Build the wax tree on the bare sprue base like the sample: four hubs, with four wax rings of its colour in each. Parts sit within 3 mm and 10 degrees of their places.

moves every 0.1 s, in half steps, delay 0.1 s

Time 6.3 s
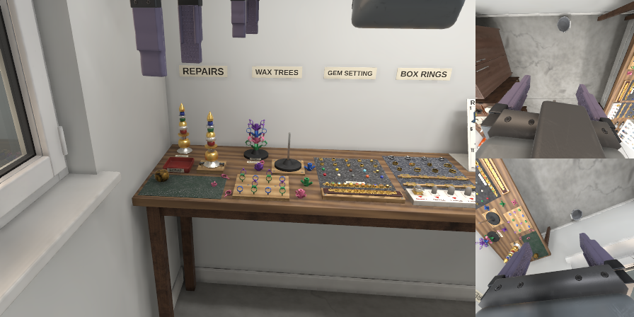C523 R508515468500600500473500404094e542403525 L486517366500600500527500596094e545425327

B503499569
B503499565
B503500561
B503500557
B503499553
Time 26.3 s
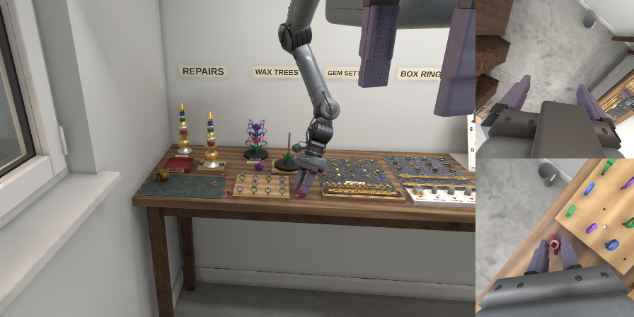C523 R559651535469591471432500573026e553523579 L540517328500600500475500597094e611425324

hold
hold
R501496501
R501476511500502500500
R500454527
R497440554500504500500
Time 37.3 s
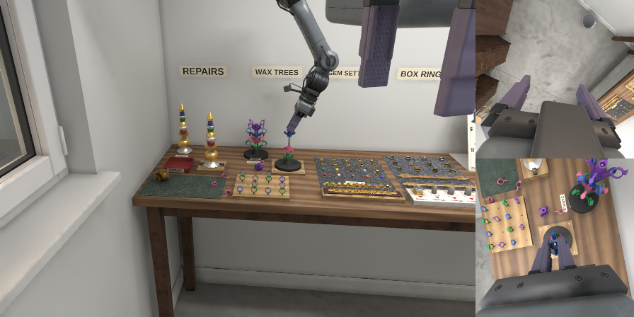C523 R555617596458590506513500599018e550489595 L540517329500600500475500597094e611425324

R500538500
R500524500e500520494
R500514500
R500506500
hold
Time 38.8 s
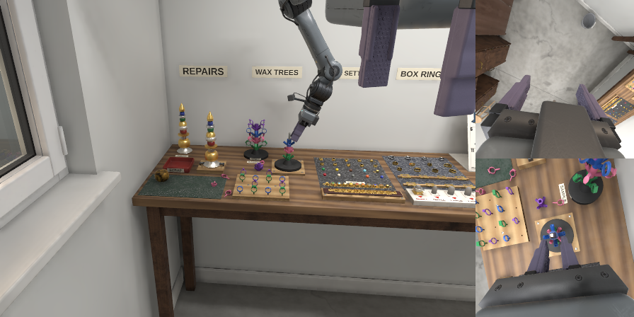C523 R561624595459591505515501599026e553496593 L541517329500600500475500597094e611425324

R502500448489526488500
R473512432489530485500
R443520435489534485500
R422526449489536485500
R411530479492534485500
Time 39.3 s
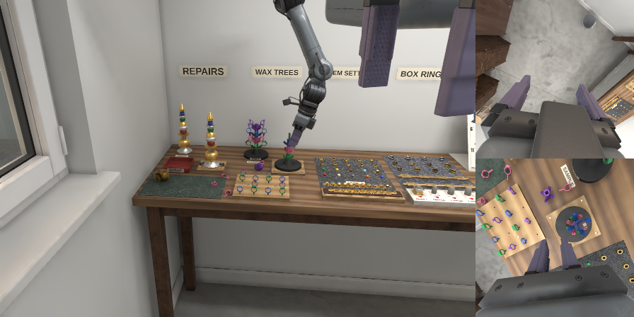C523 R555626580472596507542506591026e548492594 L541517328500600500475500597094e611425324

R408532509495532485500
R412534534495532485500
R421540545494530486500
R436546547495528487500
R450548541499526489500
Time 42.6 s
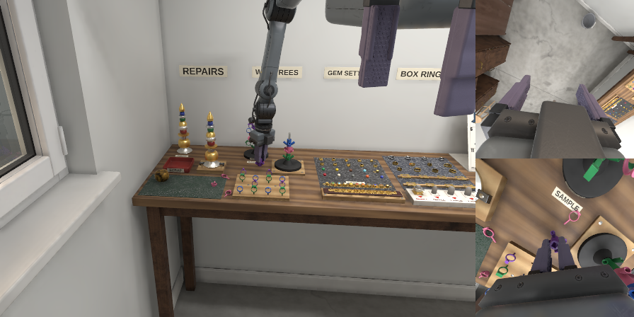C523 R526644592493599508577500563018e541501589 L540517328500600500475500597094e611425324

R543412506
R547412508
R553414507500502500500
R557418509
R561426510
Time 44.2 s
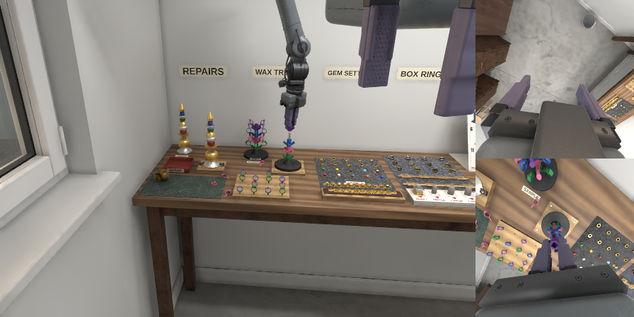C523 R555610596494599509579500561018e535469594 L540517328500600500475500597094e611425324

hold
hold
R500506500499500501500
R501514499
R501520499
R500524500
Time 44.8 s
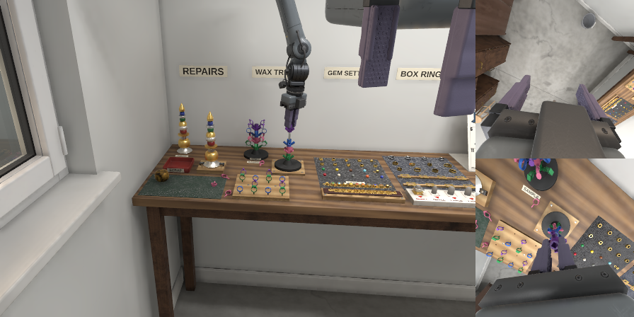C523 R556612596493599508579500561018e536470595 L541517328500600500475500597094e611425324

R500528500
R500530500
R500524500
R500514500
hold
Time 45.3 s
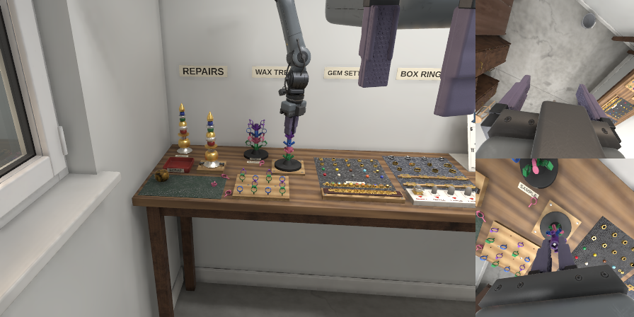C523 R556619596493599508579501561018e539477595 L540517328500600500475500597094e611425324

hold
R500504500500500500508
hold
hold
hold
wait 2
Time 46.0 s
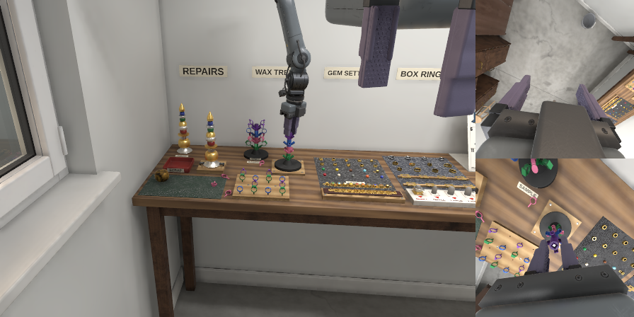C523 R556619596493599508579500561026e539477595 L541517329500600500475500597094e611425324

R507494490
R517484475
R519480464500494497494
R508486456498484487500
R481504450496472480500
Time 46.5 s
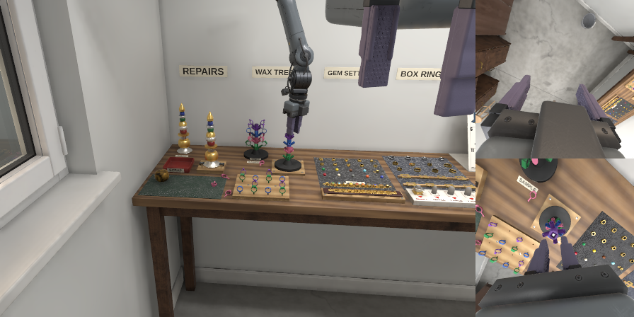C523 R558617591494600508578500562026e538476595 L541517328500600500475500597094e611425324

R452524443493464478500
R435540444490462472500
R428552451489460471500
R426558460487456469500
R429562462484456470500
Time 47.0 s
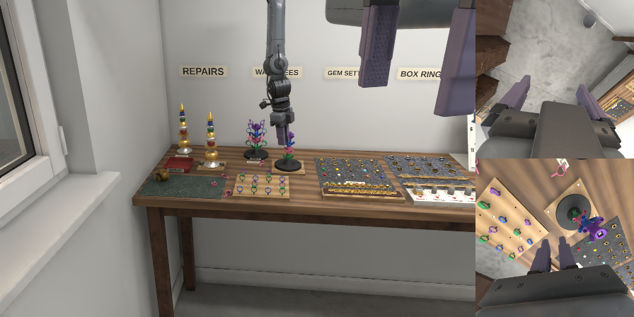C523 R546624578514599502553491585020e537481594 L540517329500600500475500597094e611425324

R435562468482458470500
R448560471479460473500e469608448
R468552476483468480500
R491540486489480488500
R508526497495490493500
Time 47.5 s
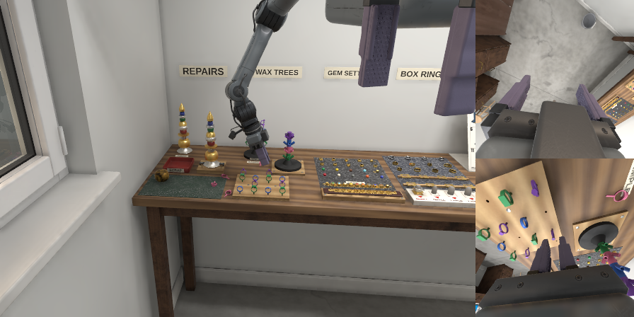C523 R530640569539592495515498599020e532509583 L540516328500600500475500597094e611425324

R507512501
R501506501
hold
hold
hold
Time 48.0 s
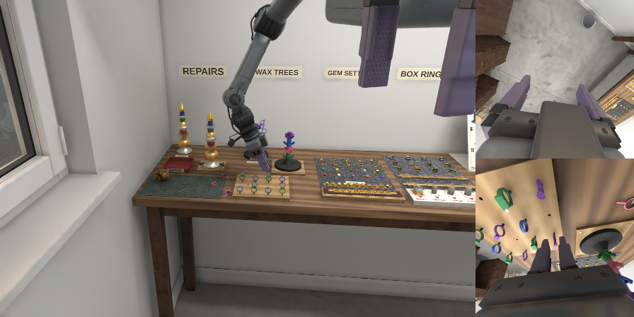C523 R531644569542591495511500599020e531513580 L541517328500600500475500597094e611425324

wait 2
R507512498500500503500
R513524498500500506500
R514526496500500506500
R508522500500500503488
R504512501
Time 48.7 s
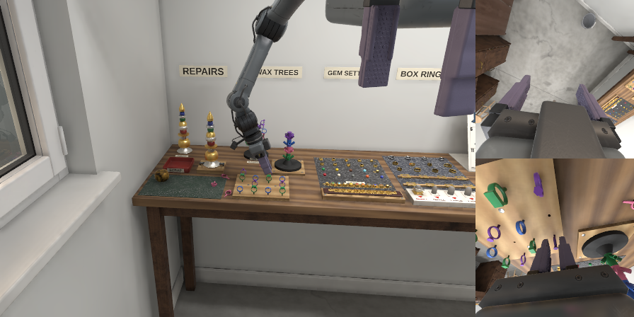C523 R533648568539592495511500599020e533515580 L541517328500600500475500597094e611425324

hold
R500500500
hold
hold
R500498500
R500486500
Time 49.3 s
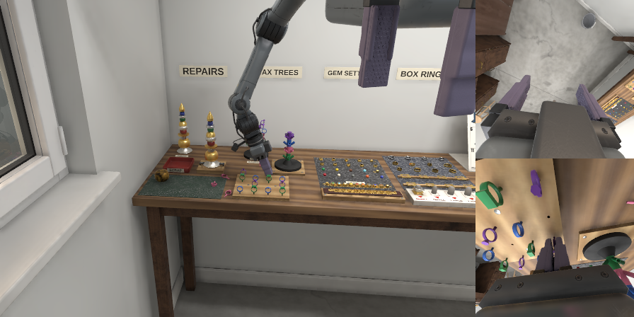C523 R534650568539592495511500599008e533516579 L540517328500600500475500597094e611425324

R501474501500498503500
R515468508495490512500
R533466511488480519500
R556460518484474526500
R573456523483472531500
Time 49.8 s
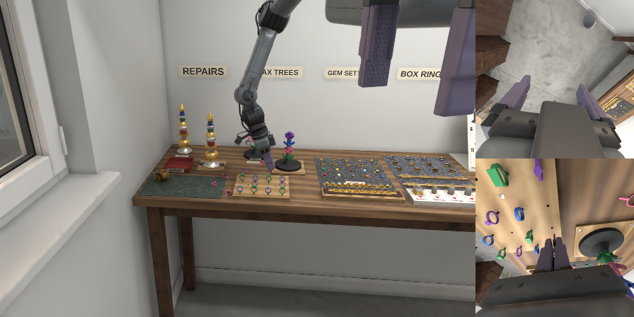C523 R537643569532595495503505600008e536506586 L540517328500600500475500597094e611425324

R585454528485470532500
R582452529486468533500
R575448533489466536500
R569446543489466539500
R555444558492464541500
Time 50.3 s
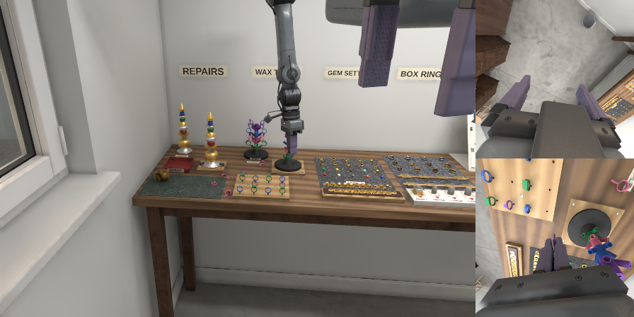C523 R558630577505599488471513595008e542487594 L540517328500600500475500597094e611425324

R542440570495462544500
R525446582496464543500
R511456586499468537500
R499470575500474530500
R492484560500482524500
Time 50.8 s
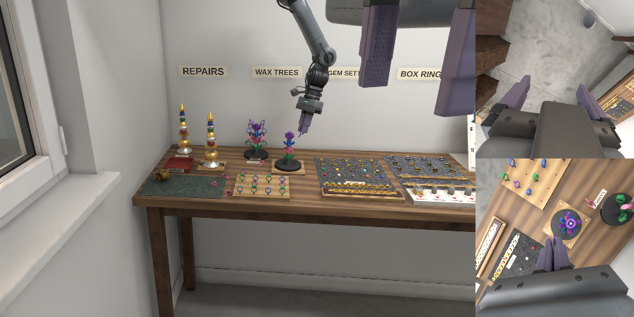C523 R568615596473594480439500579008e549487595 L541517328500600500475500597094e611425324

R486502530501488517500
R485512508
R487512496502498504500
hold
R500502500
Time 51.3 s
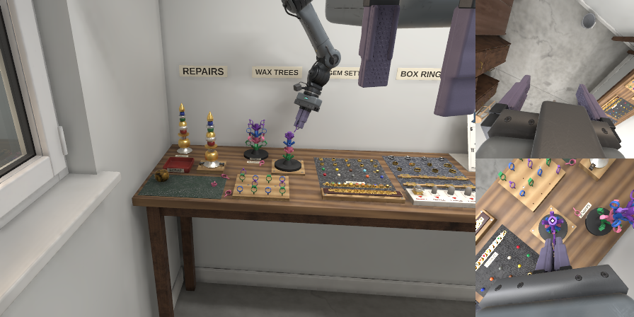C523 R564615604464590477432491572008e555492594 L540517328500600500475500597094e611425324

hold
hold
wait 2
R498500496496502502500
R497502494493502502500
R497504494
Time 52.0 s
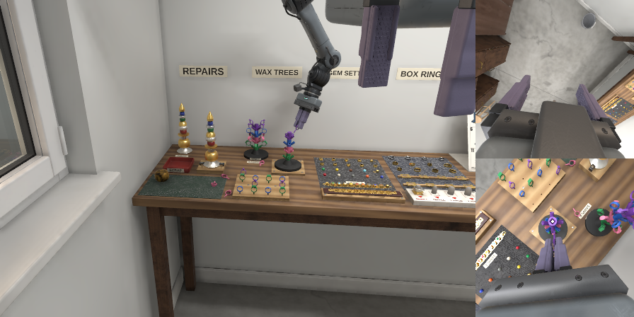C523 R564615603463590477432491573008e555493594 L540517328500600500475500597094e611425324

R496504496499500501500
R493506496
R493506496
R493506496
R494506495500500500508
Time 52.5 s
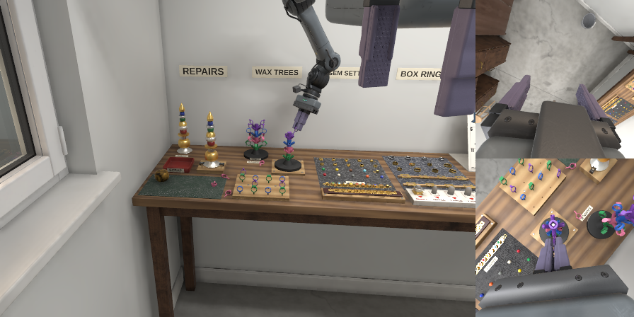C523 R563617602462589475432492573008e556494594 L541517328500600500475500597094e611425324

hold
R499502499
hold
hold
hold
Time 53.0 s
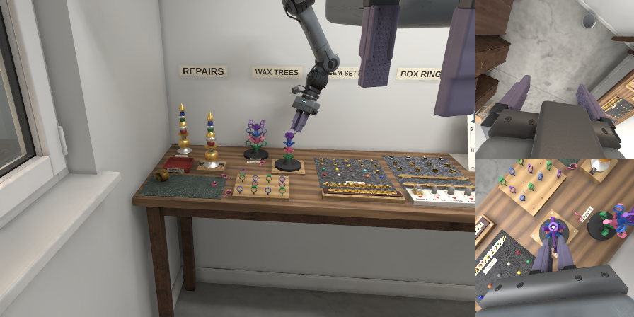C523 R562618601462589475432492573016e556494594 L540517328500600500475500597094e611425324

R507482504500502497500
R514464505500504494504
R505460488499512483500
R491472462499520472500
R470494435500528465500
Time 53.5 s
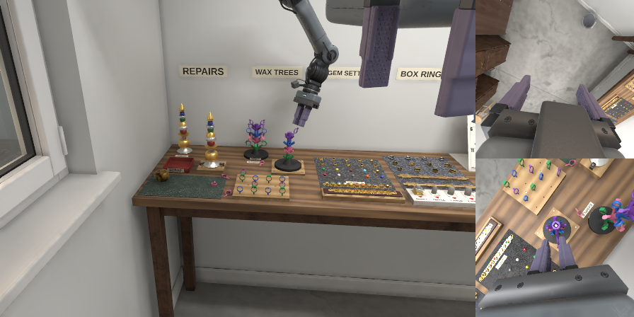C523 R563611600469592477437498578020e551487595 L541517329500600500475500597094e611425324

R465514417501532457500
R460530410503534455500
R460540413505534456500
R462548417507532460500
R462552420510530463500
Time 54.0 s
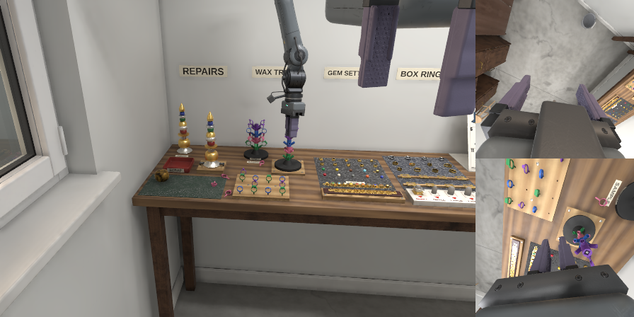C523 R553617578500599484467515593020e537474595 L540517328500600500475500597094e611425324

R461554418511526467500
R461554418511524470500
R463554418513524471500
R466554418514524472500
R474556425514524472500
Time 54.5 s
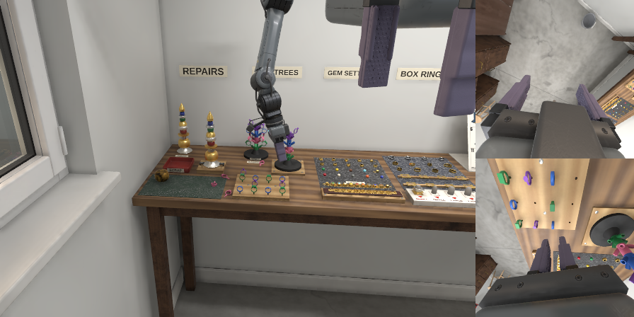C523 R543632556526596491494510599020e539494592 L540517329500600500475500597094e611425324

R481554437513522474500
R494542459512516481500
R505530483508510488500
R508518500505504494500
R504508501
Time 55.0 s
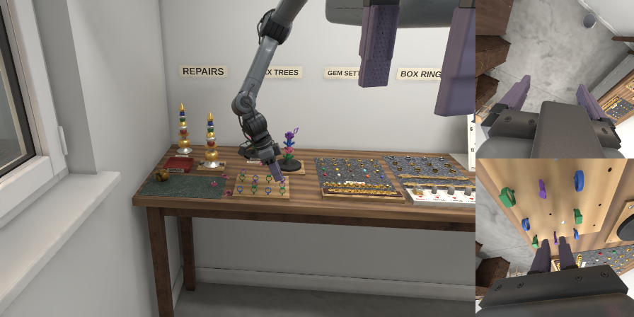C523 R541644544542591495511500599020e536517579 L541517328500600500475500597094e611425324

R500502500500500500500
R500502500
hold
hold
hold
R506512500500500503500
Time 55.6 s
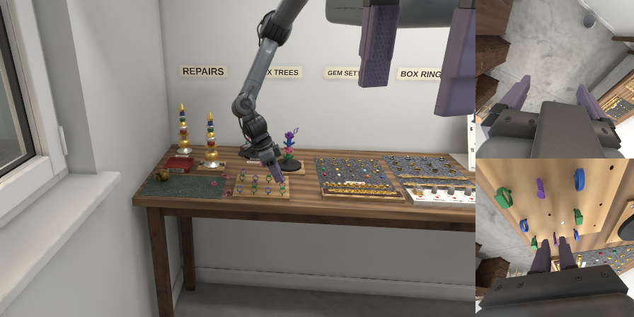C523 R541644544542591495511500599020e536518579 L540517328500600500475500597094e611425324

R511524499
R515528498500500503500
R510522498500500503488
R507512501
hold
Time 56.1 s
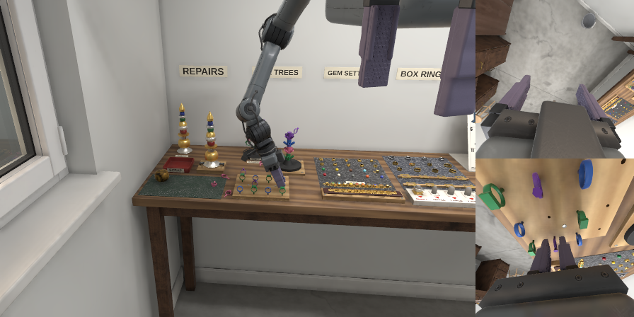C523 R543650544540591496511500599020e538521577 L541517328500600500475500597094e611425324

hold
hold
hold
R500498500
R500488500
R500474503
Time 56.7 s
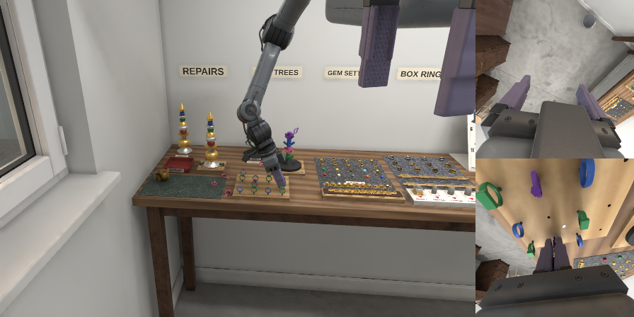C523 R544650544540592496511500599008e538521577 L541517328500600500475500597094e611425324

R505462513504504504500
R513456525510508509500
R523450546518516519500
R531444561525524528500
R537442569529530534500
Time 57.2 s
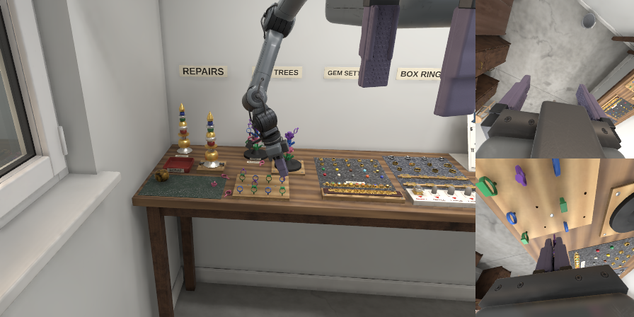C523 R546639549533595501518493598008e540509585 L540516328500600500475500597094e611425324

R539442567527532538500
R540444569526532540500
R542444570523530540500
R542444570519528539500
R539446573517528537500
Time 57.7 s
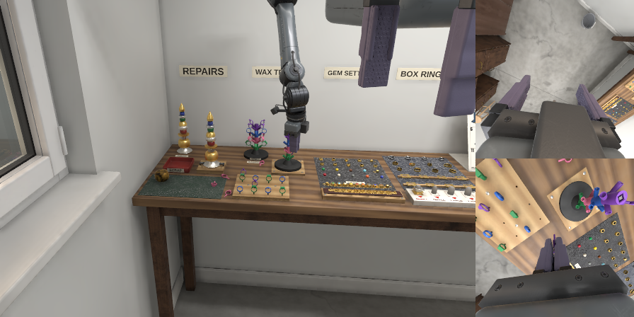C523 R557623568502598521550481584008e543488594 L540517328500600500475500597094e611425324

R529456569516524536500
R519470560513520533500
R506490544508514524500
R496508526505506513500
R492512512503502506500
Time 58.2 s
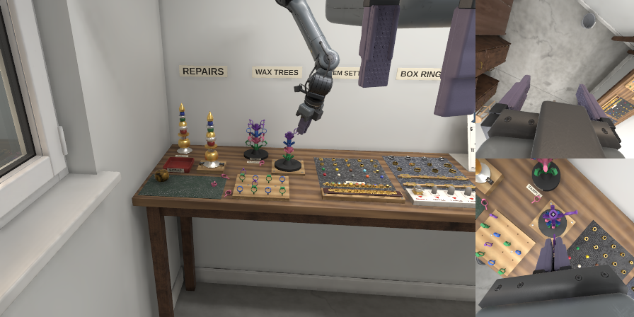C523 R564613585480591535572490569008e548487595 L541517328500600500475500597094e611425324

hold
R499502501
hold
hold
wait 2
R494506503500502503500
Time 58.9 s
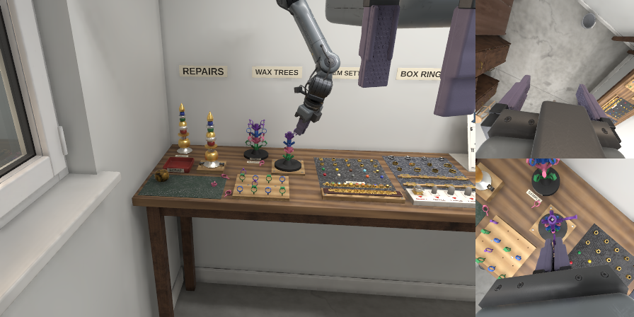C523 R563615587478590536572490568008e549488595 L540517328500600500475500597094e611425324

R489508506500502506500
R490508508
R495508506499502501500
R495508506
R495506506500500500500
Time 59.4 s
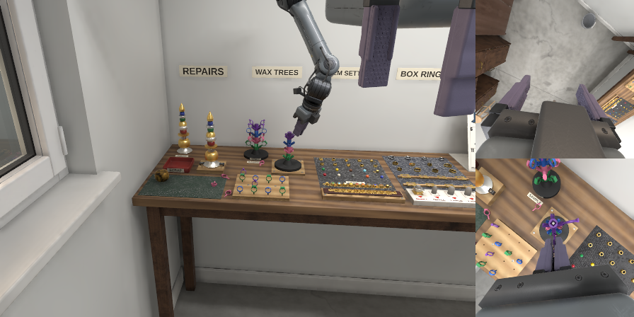C523 R562616588476590537574492567008e550489595 L540517328500600500475500597094e611425324

R495506506
R495508506500500500508
hold
hold
R500500500
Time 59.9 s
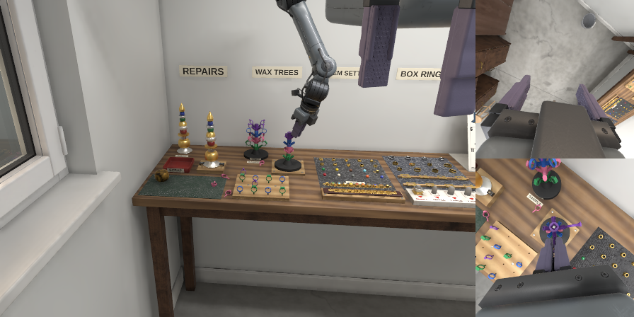C523 R560618590476590537574493567008e550490595 L540517328500600500475500597094e611425324

hold
hold
R505480494499504501500
R509462484496510504504
R508460480489524512500
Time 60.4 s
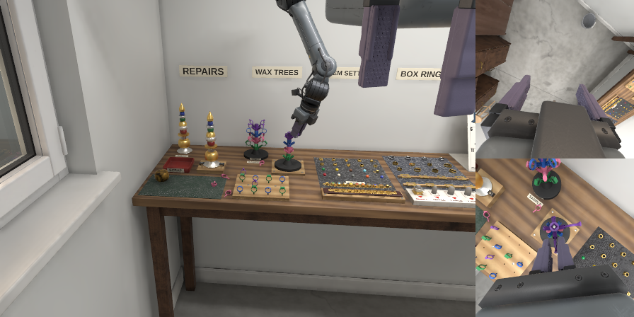C523 R561616589476590536575493566016e549489595 L540517328500600500475500597094e611425324

R500466479483540519500
R488482481479548524500
R477498484477548522500
R467514483476550521500
R458522486476550521500
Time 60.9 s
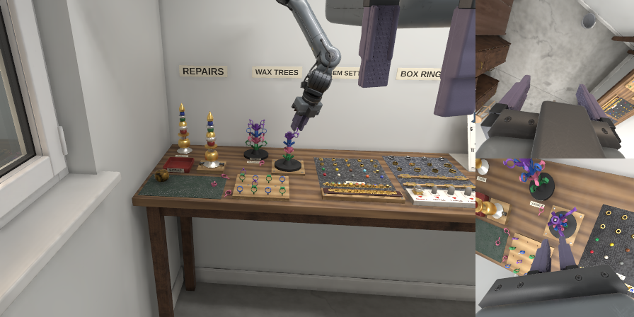C523 R559610584473591531592516535020e547485595 L541517328500600500475500597094e611425324

R453530487476550521500
R447534487475550518500
R444536484474550517500
R441534484474552517500
R441534484474552517500
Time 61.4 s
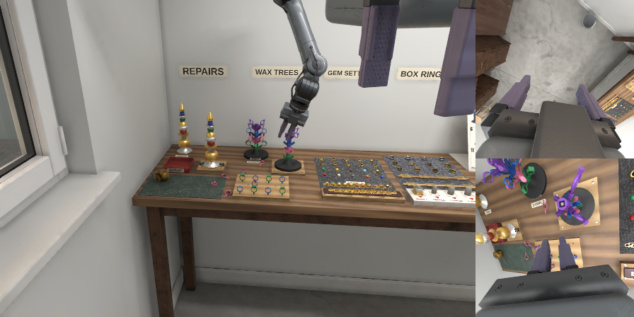C523 R545618580468592524592536483020e546487595 L540517328500600500475500597094e611425324

R440534483472550516500
R444532482472550513500
R445528483472550513500
R448528483472552513500e497520494
R450528484472552513500
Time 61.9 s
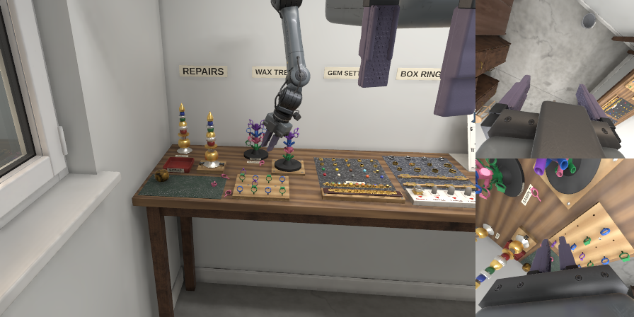C523 R529627575465592516565537434020e547492594 L540517328500600500475500597094e611425324

R452528484471550511500
R461528486469550510500
R463530488469550510500
R467532489471550509500
R474534493472546507500
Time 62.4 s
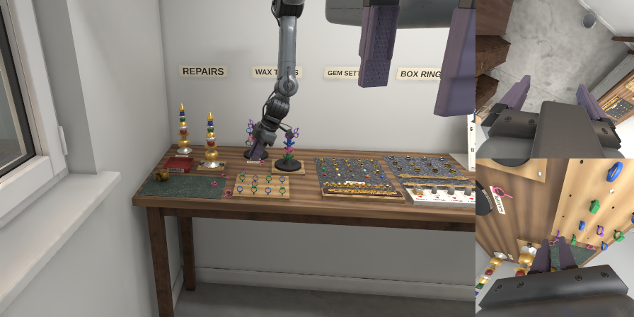C523 R517635572461592509522518404020e548499591 L540517328500600500475500597094e611425324

R479532497475540507500
R484526499483528504500
R490522499492514500500
R492514500496506502500
hold
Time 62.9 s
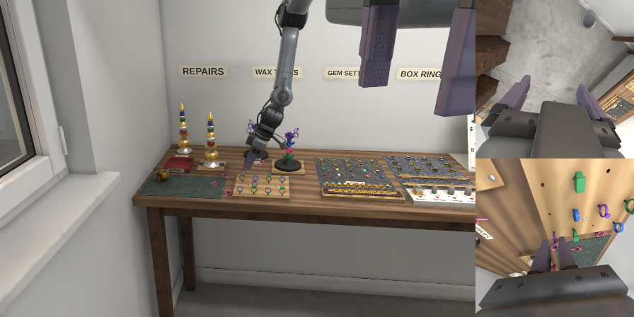C523 R511643571459591504490500401020e552507588 L540517328500600500475500597094e611425324

hold
R500500500
R500502500
hold
hold
hold
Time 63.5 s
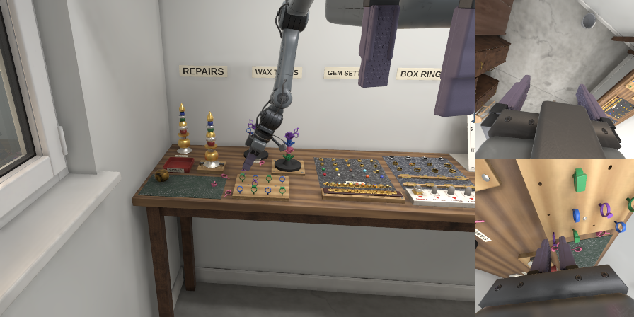C523 R511644570458591504489499401020e552508588 L540517328500600500475500597094e611425324

R496512502
R490524502501498499500
R489528501
R489522501500500500488
R494512500
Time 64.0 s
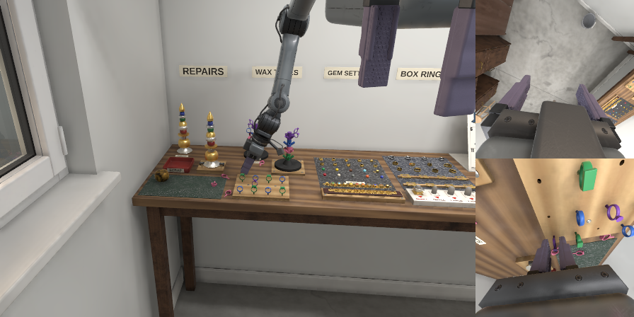C523 R509649571459591504490500401020e552512586 L540517328500600500475500597094e611425324

hold
hold
hold
hold
R500498500
R500486500
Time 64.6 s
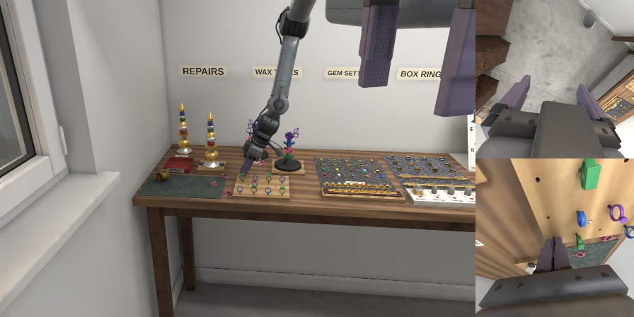C523 R508650571459591504489500401008e553514585 L541517328500600500475500597094e611425324

R503472503
R513462515497502497500
R527454527491508492500
R543448545484516482500
R557446557476522473500
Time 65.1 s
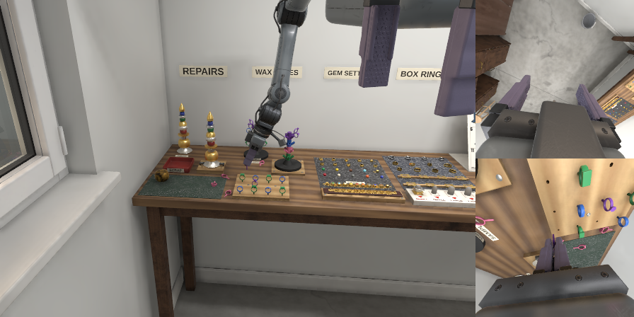C523 R513640575463593501485496401008e551504590 L541517328500600500475500597094e611425324

R564446563470528465500
R564446563468532460500
R564444563473532459500
R565446565475532459500
R565448565477530460500
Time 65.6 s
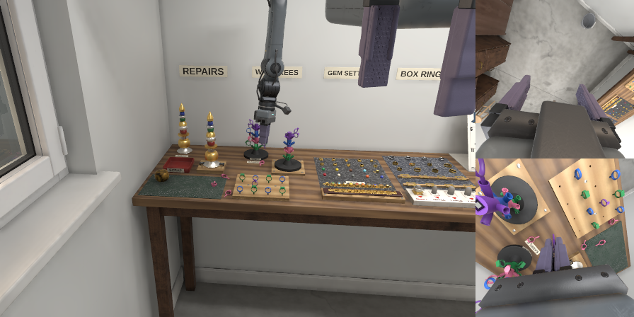C523 R530625592494598482454481413008e540482595 L540517328500600500475500597094e611425324

R567450563481528461500
R561458555485524462500
R550472540487522467500
R533490517492516476500
R518504501495508487500
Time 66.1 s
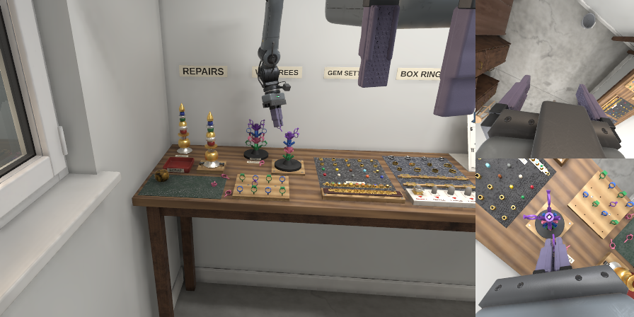C523 R547614606520592465429489430008e538478595 L540517329500600500475500597094e611425324

R505506494497502494500
R504504496
hold
hold
hold
hold
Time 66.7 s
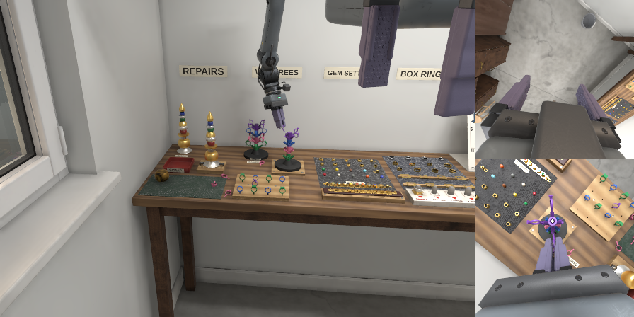C523 R548615605523590463428490432008e539481595 L540517328500600500475500597094e611425324

hold
R501502499497504500500
R504504498494508500500
R507504495
R505506494
R504506493
R505508494
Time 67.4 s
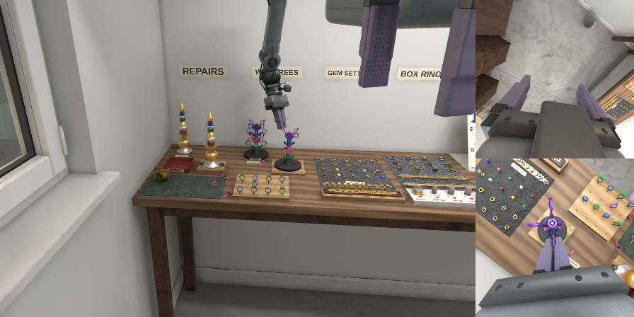C523 R549616604521589460425489434008e541482595 L540517328500600500475500597094e611425324

R505508494
R505508494500500500508
hold
R501500499
hold
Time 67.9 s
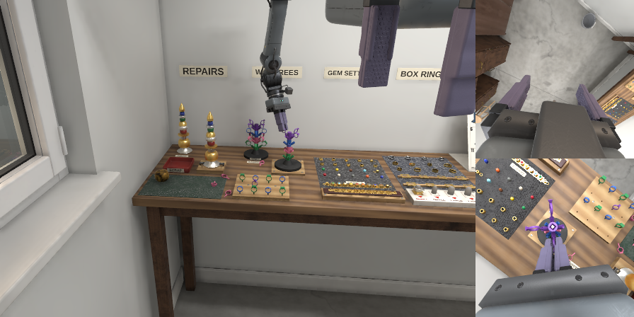C523 R550618603521589460425489434008e542484595 L541517328500600500475500597094e611425324

hold
hold
hold
hold
R495482509500498503500
R489464515502496507504
